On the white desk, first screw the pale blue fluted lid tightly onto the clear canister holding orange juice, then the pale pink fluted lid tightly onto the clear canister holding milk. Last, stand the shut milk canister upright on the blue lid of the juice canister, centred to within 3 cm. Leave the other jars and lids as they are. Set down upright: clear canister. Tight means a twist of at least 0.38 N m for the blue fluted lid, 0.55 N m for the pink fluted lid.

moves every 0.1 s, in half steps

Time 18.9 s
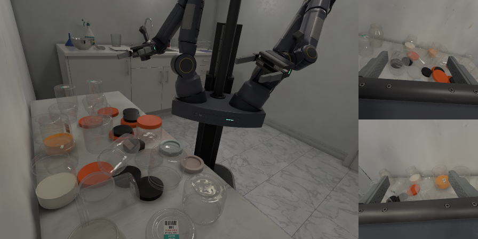C526 R447532458457512410415528545110e514460504 L554526400410517461458475587110e636464474

hold
R495504493503498500500
R488514479507496500500
R474528460515494497500
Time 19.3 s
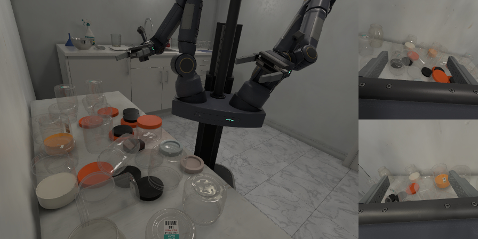C526 R446535454459515410414527544110e512460504 L555526400410517461458475587110e636464474

R459544438522492497500
R450554425527490496500
R448558419528492495500
R447556420528496495500
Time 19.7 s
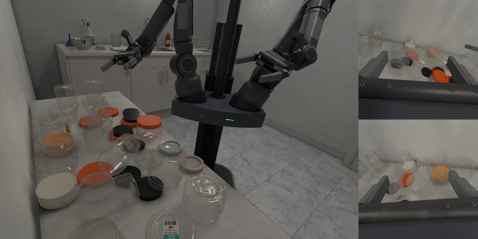C526 R435546438466534413412521543110e497460503 L554526400410517461458475587110e636464474

R445556421531502495500
R443556422531508495500
R445554424530514494500
R449550431525518494500
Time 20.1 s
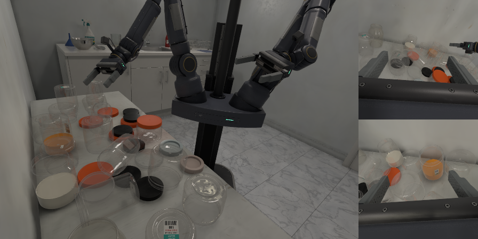C526 R423558421462554425416515552110e481462496 L554526400410518461458475587110e636464474

R457540445522520497500
R462536453519520496500
R469530463517516496500
R478522472512514496500
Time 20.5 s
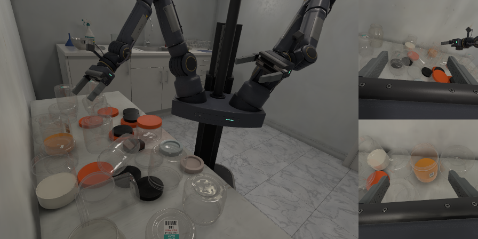C526 R415566411455564438424509564110e471466487 L554526400410518461458475587110e636464474

R485516481509512499500
R487514485507510500500
R486512483507510500500
R486508483507510500500
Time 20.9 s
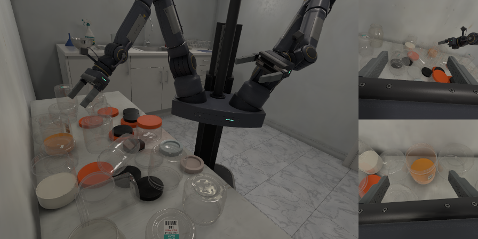C526 R412569407451568446429506570110e472467476 L554526400410518461458475587110e636464474

R486508483507510500500
R485510486507510500500
R483514483507512500500
R482516478509514499500
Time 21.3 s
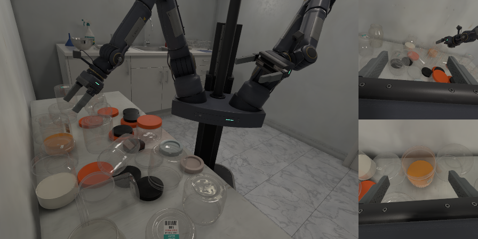C526 R408572403447572454436502576110e477469463 L554526400410518461458475587110e636464474

R487512482507510500500
hold
R500498503500502500500
hold
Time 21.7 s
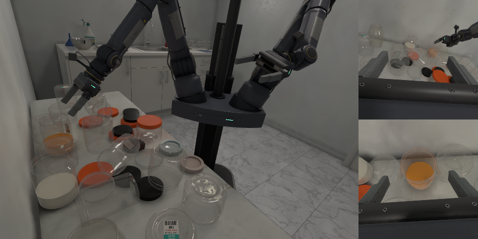C526 R407573401446573457438500579110e479470456 L554526400410517461458475587110e636464474

hold
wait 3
R502498503
hold
hold
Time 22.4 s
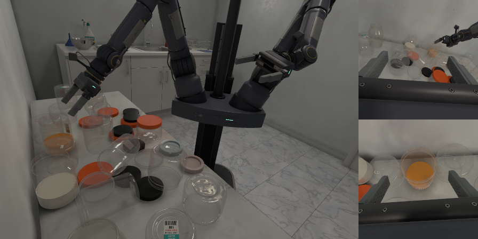C526 R407573401446573457438500579110e479470456 L554526400410518461458475587110e636464474

R493508497
R483520490
R472536481e474532462
R466546475e470542453
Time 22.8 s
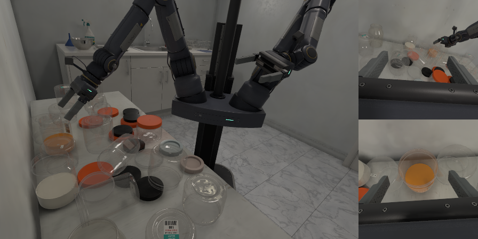C526 R403578399446573458438500579110e476474452 L554526400410518461458475587110e636464474

R468546476e470542457
R472538481500500500500e475536464
R480526485e483528475
R488516489e489520484
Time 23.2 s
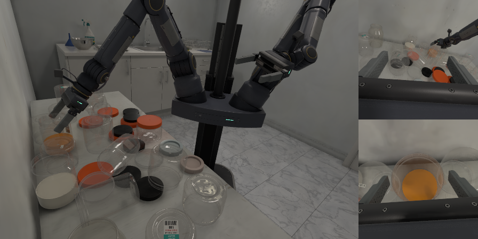C526 R397587394446573458438500579110e470482444 L554526400410518461458475587110e636464474

R494508495e495512489
hold
hold
R502498503500500500460
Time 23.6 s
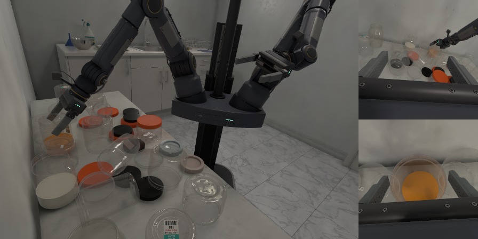C526 R396588393446573458438500579110e470483443 L554526400410518461458475587110e636464474

R501498502500500500460
R501498502500500500460
R501498502500500500460
R501498502500500500490
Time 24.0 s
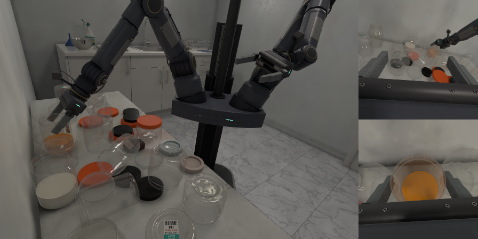C526 R396588393446573458438500579090e469483443 L554526400410518461458475587110e636464474

R501498502500500500490
R501498502500500500490
R501498502500500500490
hold
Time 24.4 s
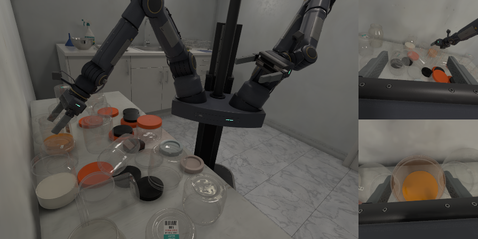C526 R396588393446573458438500579090e469483443 L554526400410518461458475587110e636464474

hold
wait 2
R501482502
R501460502
R501426502 L502498503
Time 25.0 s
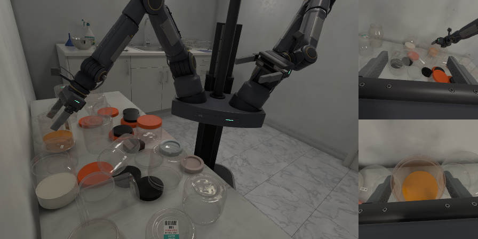C526 R396583393446573458438500579090e470481446 L554526400410518461458475587110e636464474

R504400502
R505386504 L501506494498504501500
R508388504 L501516480496506501500
R525396497498496501500 L498526462491512501500
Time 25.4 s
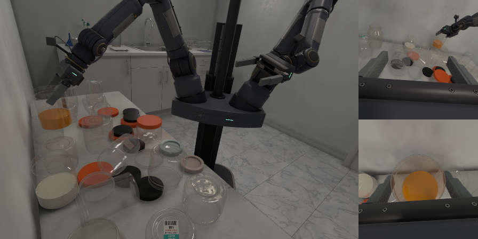C526 R398559394446573458438500579090e471471464 L554529397408516464461477589110e634463469

R546408490498490501500 L498536452490516502500
R576438483500486500500 L499542447487518502500
R599468477500482500500 L498544445487518502500
R609488475498480501500 L498544445488518504500
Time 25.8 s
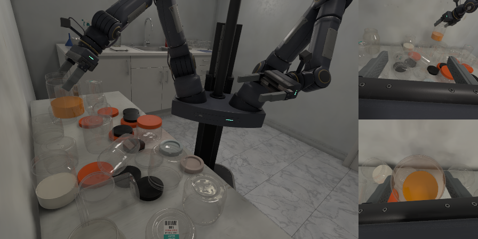C526 R415548389451573452430500571090e476465475 L553538385404512476474485595110e629467445

R610496477498478501500 L498544445488518504500
R613498477500478500500 L498544445487518502500
R612498475500480500500 L497542446487518502500
R612498475499480498500 L498542448487518502500
